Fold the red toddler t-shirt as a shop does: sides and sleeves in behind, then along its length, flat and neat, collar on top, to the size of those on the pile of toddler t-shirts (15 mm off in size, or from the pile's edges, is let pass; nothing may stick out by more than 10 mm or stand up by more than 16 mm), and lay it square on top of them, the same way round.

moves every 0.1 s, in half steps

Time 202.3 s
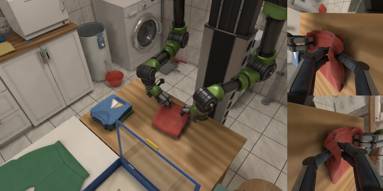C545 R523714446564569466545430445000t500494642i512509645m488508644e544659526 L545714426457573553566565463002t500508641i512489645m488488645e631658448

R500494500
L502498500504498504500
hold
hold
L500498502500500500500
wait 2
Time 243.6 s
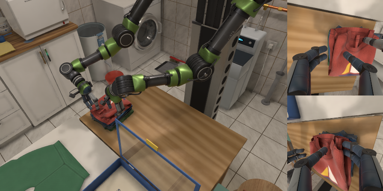C545 R425705438536585462435552555037t500473646i512527647m488526647e468638503 L453698426485599504427487567040t500529646i512472646m488473646e557646438

hold
hold
hold
Ri500499500m500501501 L498500498
R502500502t500505499i500496499m500498500 L494502497502500502500
Rt500503500i500497500m500498501 L491502495
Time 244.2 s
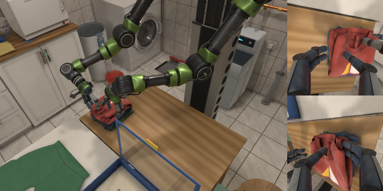C545 R426705438536585462435553554035t500474645i512525647m488526646e468638503 L452699426485599504427486567040t500529646i512472646m488473646e556646438

R500502502t500506498i500495499m500496499 L491504495
R500500502t500514495i500489497m500489497 L489502495500500502500
R500500504t500501500i500499500m500499500 L489502495t500499500
Rt500506499i500494499m500494499 L489502495i500501500
Rt500512496i500490497m500489497 L491504495
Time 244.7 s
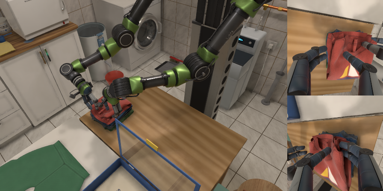C545 R425706438536585462435553554020t500482643i512518645m488520645e467638503 L449700425484599505427485567039t500528646i512472646m488473646e554644437

R502498502t500517494i500486496m500486496 L493504495
L493504495
R504496502505500506500t500504500i500496500m500496500 L493504495
R506492501509500511500t500502500i500497500m500497500 L493506495t500499500
R508490499516502517500t500499501i500499501m500499501 L496506496m500501500
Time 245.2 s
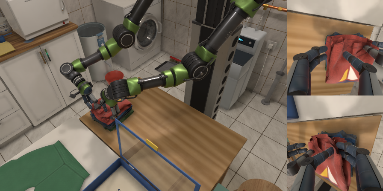C545 R425706439534587464433549556002t500491642i512511644m488512644e469639504 L447701423484599505427485567038t500528646i512473646m488473646e551642436

R508488499518502520500t500495502i500503501m500502501 L498506496
R508490499520502524500t500492504i500505502m500505502 L498506496
R506490501523502526500t500492503i500506502 L498506496
R504492502520502524500t500495502i500504501 L498506496498500498500
R502492502518502522500t500497501i500503501m500503501 L500506498t500499500
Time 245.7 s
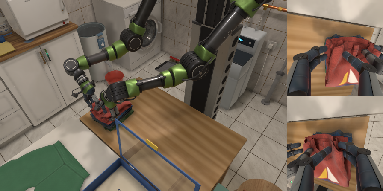C545 R425704439517596478427528563016t500483645i512516647m488516646e478645504 L446703422485599505427486567037t500527646i512473646m488473646e549641435

R500494504516500521500t500498500i500502500 L500506498498500496500t500500499i500501500
R497494506516502521500t500497500i500503500m500503500 L502508498498500496500t500501500
R495496509514502519500 L502504498496498496500t500501500
R495498511509502515500t500496500i500503500m500503500 L502502498496498496500i500499500
R491498511505500512500t500496500 L504500498493498495500t500496500i500502500m500503500
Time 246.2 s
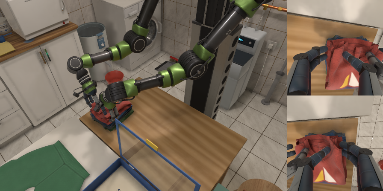C545 R424704441503599488425510566023t500479646i512520647m488519647e483647504 L446705422487599502426489566037t500527645i512474646m488473646e548640435

R489498511503500510500t500495500i500503500m500503500 L506500495493500493500t500500501i500499500m500500501
R489498511503500508500t500498500 L509500493493500493500t500496499i500503499m500503499
R489500513t500499500i500503500m500503500 L509498491495500494500t500501500i500501500m500501500
R487500513502500504500 L509498491496500496500
R489500511t500499500i500502500m500502500 L509498491i500500501
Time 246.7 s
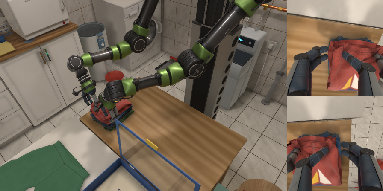C545 R421704443498600490425505566031t500475646i512523647m488523647e483648505 L447705420492600498426496567033t500526645i512475646m488476646e546639435

R491496509 L507496493m500499500
R495492507500500500500t500499500i500501500m500501500 L508492495502500500500
R499486506498500496500t500499500i500501500m500501500 L506486497504500504500
R500482504495500494500 L506482499505500506500
R504482504493500493500 L506480503507500507500
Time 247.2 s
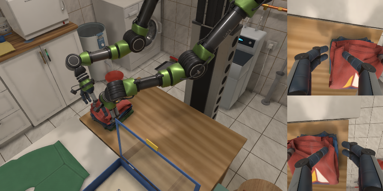C545 R419702445499599489425507566034t500474646i512525647m488525647e482647505 L448703419491600499426494567034t500526645i512475647m488475646e548640435

R507484505491498493500 L507480505507500509500
R511486505491498491500 L507482509509502511500
R513486505491498491500 L507484511509502511500
R514488505491498489500 L507486513511502511500
R514488505491498489500 L507486513509500511500
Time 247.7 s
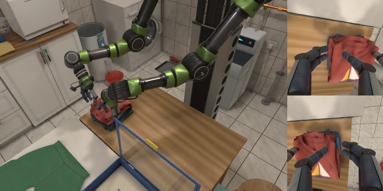C545 R421699446506598483425516564034t500474646i512525647m488525647e481647507 L448699421483598506427484567034t500526645i512475647m488475646e552643435

R511492505493500493500 L507492509507500507500
hold
hold
hold
R506496495t500501500i500499500m500499500 L500500502
R509494493502500502500t500506498i500495499m500496499 L496500504498500498500t500494499i500505499m500504499
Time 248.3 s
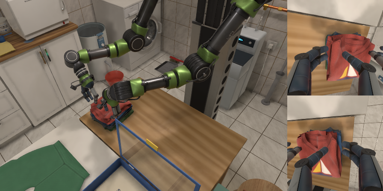C545 R422699446510597480426520564034t500474646i512525647m488525647e481647508 L448699423480598508428480566034t500526645i512475647m488475646e554644436

R513492491504500502500t500504500i500496500m500496500 L495500507498500496500t500497500i500504500m500503500
R513492491504500504500t500507498i500495499m500495499 L492498505498500496500t500494499i500505499m500504499
R513494491504500504500t500515495i500488497m500488497 L492498505498500496500t500486495i500511497m500511497
R513494491504500504500t500501500i500499500m500498500 L494498505498500496500t500496500i500504500m500504500
R513496491506500501500t500504499i500495499m500495499 L494500505497500494500m500502501
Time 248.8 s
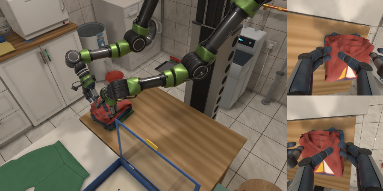C545 R424697444508598483425517564011t500487642i512515645m488515645e483648507 L446699424483598507427483566013t500514643i512485645m488483645e551642436

R511496491506500501500t500496503i500501502m500501502 L494498505498500496500t500501501i500500501m500499501
R507496493506502501500t500503499i500496499m500497499 L496498502498500496500t500489496i500509497m500508498
R505498493504500504500t500498502i500500501m500500501 L498500502498498496500t500500501i500500501m500500501
R506500495504500504500t500502500i500498500m500498500 L500500500497498494500t500496499i500504499m500504499
R506504497506500501500t500507497i500494498m500494498 L500504500497500494500t500505503i500497502m500499502
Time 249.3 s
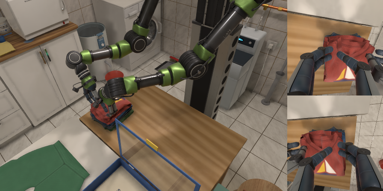C545 R425697442506599487425513565013t500484645i512515646m488515646e483648505 L445699424487599505426487566010t500513644i512487646m488485646e548640436

R504512500t500501500i500499500m500499500 L500510498m500500501
R502518502504500500500t500497502i500502501m500502501 L502518498500500496500m500499501
R500524502 L504520498
R498524504502500502500 L506518497t500501500
R498522504 L506516497
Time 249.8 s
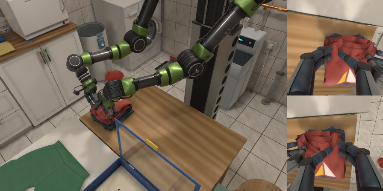C545 R425702443506599490425511566013t500484645i512514646m488514646e483647505 L445703424490599504426490566014t500516646i512485647m488485647e546639435

R498518504i500501500 L506514497
R500514504 L506510497
R500512502 L504508498
hold
R502504500 L504502500
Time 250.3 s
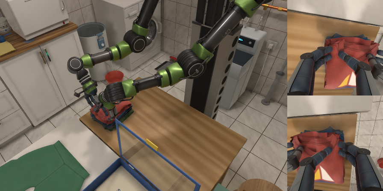C545 R424705443506599490425510566013t500484646i512515646m488515646e483647505 L445706423490599504426490566014t500516645i512485647m488485647e546638435

L504500500
hold
hold
L502500500
R502502502t500499500 L502502500
R502504502m500501501 L502504502
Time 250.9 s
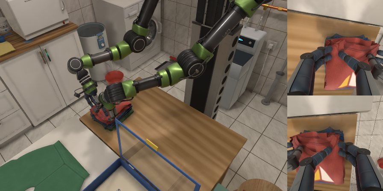C545 R424706443505599490425510566014t500484645i512515646m488515646e483647505 L445706423490599504426490566014t500516645i512485647m488485647e546638435

Lm500499500
R504502500 L504502502
Rm500501500 L504500500
R504498500 L504498500
R502492500498500498500 L504492500
R502486502 L504486500502500502500i500499500
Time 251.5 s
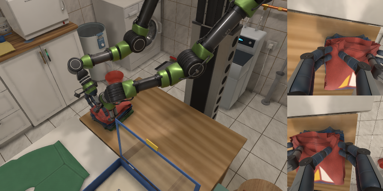C545 R424706443506599490425511566014t500484645i512515646m488516647e482647505 L446706423490599504426490566014t500516645i512485647m488485646e546638435

R504480502 L504482502
R506476503500500498500 L506478503502500502500
R511474509 L511476509
R517474514m500499500 L518476516
R524478522 L524482522
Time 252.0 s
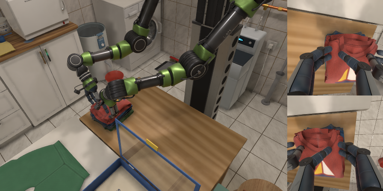C545 R426701445507599490426512566015t500483645i512515646m488515647e484648506 L447702425489599505426488566015t500516645i512484647m488484646e549641436

R528482525 L527486528
R529488529 L529492529
R529494529 L527494530
R524504524 L525502526
R520510518 L520510518
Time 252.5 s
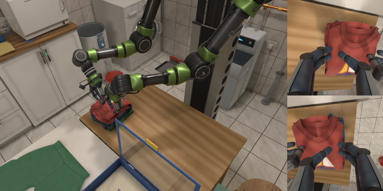C545 R432700451507599489425512566014t500483645i512515646m488515647e490652510 L453701431489599505426488566015t500516645i512484647m488484646e555646440

R515518513500500500500 L515514511
R509518507 L511518507
R504518504 L506516503
R502516502 L502514502
R502516500 L502512500
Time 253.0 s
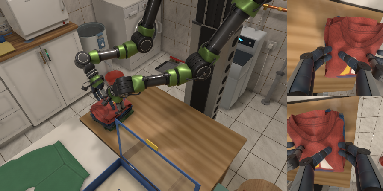C545 R433704452507599489425512566014t500483645i512515646m488515647e492653512 L454705432489599505426488566015t500516645i512484647m488484646e557647440

R502514500 L502512500
R502512500 L504512500
R502510502m500501500 L504510500
Lm500501500
hold
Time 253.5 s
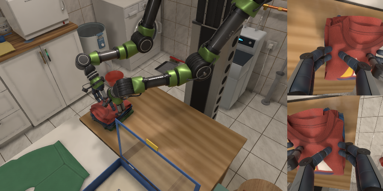C545 R433707452507599489426512566014t500483645i512515646m488515647e491653512 L454707432489599505426488566014t500516645i512485647m488485646e556646440

R504500500
hold
Ri500501501
Lm500499500
Rt500501500 Lm500499501
R502498500
R502494500 L502496502i500501500
R502490500 L502492502
R502486500 L502488502
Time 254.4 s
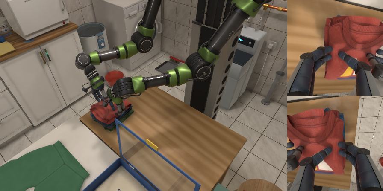C545 R433706452507599489425512566014t500484645i512515647m488515647e492653512 L454706432489599505426488566014t500516645i512485646m488485647e557647440

R504486502 L502486500t500500501i500499500
R504486502t500499500 L504486502
R506484503 L506484503t500499500
R509482505 L509484507t500500499m500500499
R511482511498500502500 L511482511
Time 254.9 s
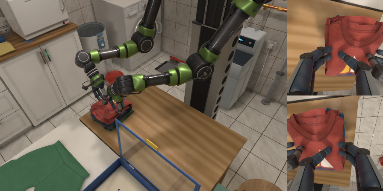C545 R433703453507599489426512566015t500483645i512516647m488516647e492653512 L455703433489599505426488566015t500516645i512484647m488485647e557647441

R515484515 L515484515
R520488520496500502500 L518488520
R524492522 L522492524
R526496524498500502500 L525496526
R524498524498500502500 L524498524
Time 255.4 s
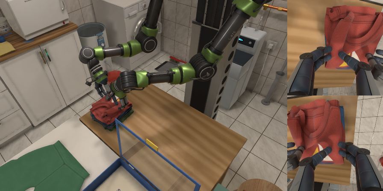C545 R438701458505599487425512565015t500483645i512516647m488516647e497655516 L459701438489599505426488566015t500516645i512484647m488484646e561650443

R522502522 L522502520
R520510516 L518508516
R515516511 L513514513
R509520507 L509518507
R504520504 L504520504
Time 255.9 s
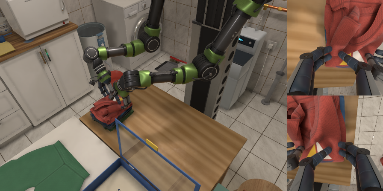C545 R440704461505599487425513565015t500483645i512516647m488516647e502657518 L461704441489599505426488566015t500516645i512484647m488484646e565651445

R502518502 L504520500
R502514500 L502516500
R502510500 L504510500
Lt500499500i500502500m500501500
R504498500 L504500500t500495499i500504499m500503500
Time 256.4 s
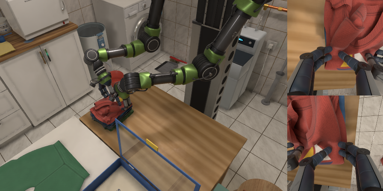C545 R440707461505599487425513565015t500483645i512516647m488516647e502657518 L461707441489599505426488566014t500516645i512485646m488485646e565651445

R504492500 L504494500t500492497i500506498m500505498
R504484502t500501500 L504488502
R504478504 L506480503t500497499i500503499m500502499
R507476505498500502500 L509476507t500501501i500500501m500500501
R511478509 L513476513498500502500t500503502i500499501m500499502
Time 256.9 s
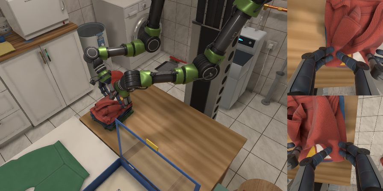C545 R441703461504599486425512565014t500484645i512516647m488516647e502657519 L462703441489599505426488566004t500510643i512489645m488489645e566652445

R517480514498500502500 L518480518m500499501
R524486520 L520486524496500504500
R526492526 L523492526
R524498524 L522498524
R518502518 L518500516498500502500t500501501i500499501
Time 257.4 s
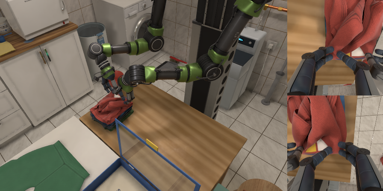C545 R445701466504599486425512565014t500484645i512516647m488516647e508658522 L466701446487599503426488566007t500512645i512489646m488488646e571654447

R511506509 L511506511
R507510505 L507510505
R506514501 L504514504
R504514502 L504516502m500500501
R504512500 L504514502
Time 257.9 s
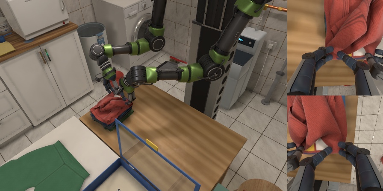C545 R446704467504599486425512565014t500484645i512516647m488516647e509659522 L467704447486599503426488566008t500513645i512488647m488488646e573655448

R502510500 L504512500
R502510500t500499500 L502510500t500499500i500501500
R502508500 L502508500
R502506500 L502508500
R502506502 L502508500m500501500
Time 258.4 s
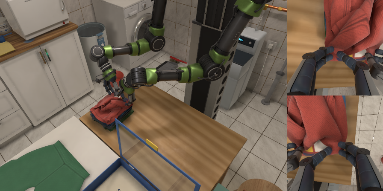C545 R446706467504599486425512565015t500483645i512516647m488515647e509658523 L467706447486599503426488566007t500513645i512489646m488488647e573655448

R504506502
hold
Ri500500499 Lt500499500
hold
Rt500501500
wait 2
L504498502
L504494502
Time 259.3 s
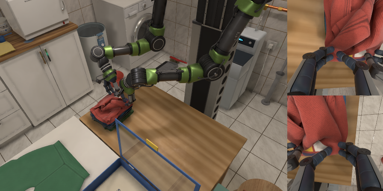C545 R447707467504599486425512565014t500484645i512515646m488515646e510659523 L467706447486599503426488566005t500512646i512490646m488489646e573655448

L502490502
Ri500500501 L502486500
L502482498i500501500
L500480496
Rt500499500 L497480492502500498500
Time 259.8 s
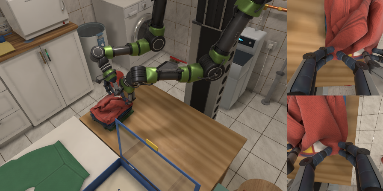C545 R446707467504599486425512565014t500484645i512515647m488515646e510659523 L467704447486599503426488566005t500512645i512490646m488489647e573655448

L493482491
L491486487504500498500
Rm500500501 L489490485
L488492483502500498500
L488492483
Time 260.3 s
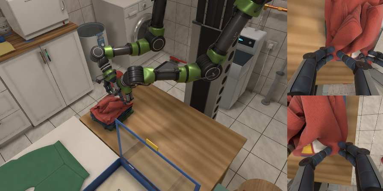C545 R446707467504599486425512565014t500483645i512515647m488515647e510659523 L465701444488599505426488566005t500512645i512491646m488489647e569653446

L488494483
Rm500501500 L489498485502500500500
Rt500500501 L493498489
hold
hold
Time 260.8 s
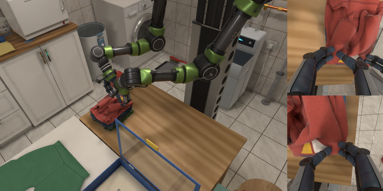C545 R446707467504599486425512565014t500483646i512515647m488515647e510659523 L462701441489599506426488566005t500512645i512491646m488489647e566652445

Rt500501500
Ri500500499
Rm500502500
Rt500500499 L500498498496498502500
L498494496492496505500
L497494494491494509500
R502498500 L495494492489494511500
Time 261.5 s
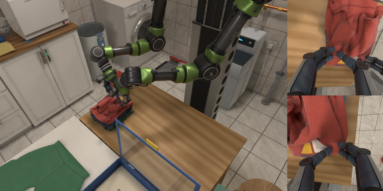C545 R446707467504599486425512565014t500484645i512515646m488516646e510659523 L461700441486599502425488565005t500512645i512491646m488489647e567652446

Ri500501501 L495494490489494511500
L493494489487492509500
L493496489489492507500t500505500i500494500m500496500
Ri500499500 L491496487493494507500
L491496485496494504500
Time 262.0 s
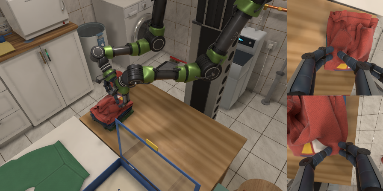C545 R446707467504599486425512565015t500484645i512516647m488516646e509659523 L459699438480598493422488562011t500515645i512487646m488487647e569653447

Rm500500501 L491498485498494502500m500498500
L491502485
L491504487500496500500
L493506487
Rt500500501 L493506489
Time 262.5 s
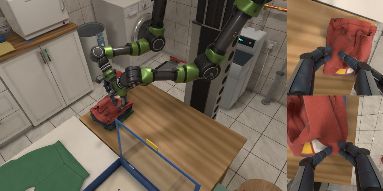C545 R446707467504599486425512565014t500484645i512515647m488515647e509659523 L457700435479598492420488559015t500517645i512485646m488485647e567652446

L493506489500498500500
Rm500501500 L493506489
hold
R502500500 L500502496
hold
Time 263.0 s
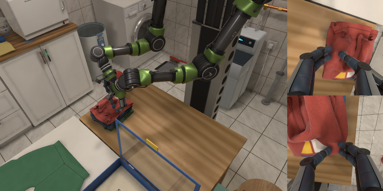C545 R446707467504599486425512565014t500484646i512515647m488515647e509659523 L455701433480598492420488559015t500517645i512485646m488485647e565651445

Rt500500499m500500499
hold
Lt500501500i500499500m500498500
L504496500
Rt500499500i500501500m500501501 L504492498t500502500i500498500
L504488498t500503500i500497500m500498500
L502484498502502500500t500502500i500498500
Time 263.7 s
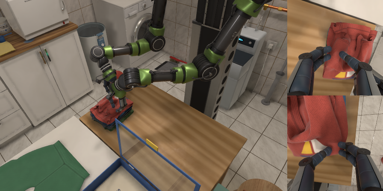C545 R446707467504599486425512565015t500483645i512515646m488516646e509659523 L455700432480598492420488559020t500519646i512482646m488482647e565651445

L502482498502504498500t500503500i500496500m500497500
L500482498504504498500i500498500m500498500
L498484498504506498500t500503500i500497500m500496500
L494484499506506497500m500498500
Rt500500501 L490484497506506495500t500503500i500497500m500497500
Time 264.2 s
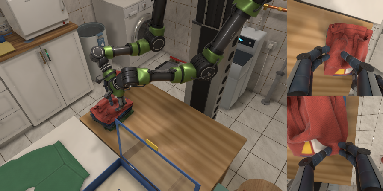C545 R446707467504599486425512565015t500483645i512515646m488515647e509659523 L454697432481598496422488561027t500523646i512479646m488479647e563650444

L484486496508508495500t500502500i500498500
L479486492508508495500t500502500i500498500m500498500
Rt500501500 L475488490510508495500
L475488490510508495500
Rm500500501 L475490490508508495500
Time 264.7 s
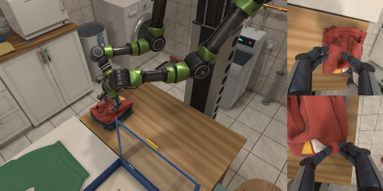C545 R446707467504599486425512565014t500484646i512515646m488515647e509659523 L449694430485599503425487565031t500525646i512477646m488477647e554645440

L483492494506506497500
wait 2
Rm500500499
hold
Rt500500499 Lt500499500
Rm500501500 L502502504500504498500
